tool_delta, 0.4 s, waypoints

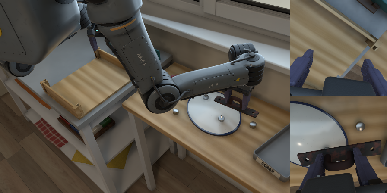R 230 745 724, 0 100 0, 77 0 -64, 55. L -269 661 1048, 0 100 0, 93 0 -37, 94. Base. Camera 1643, -9 68 73, 99 14 0

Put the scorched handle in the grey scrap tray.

R489597497500500433490 L500500500500500500500 B500500500
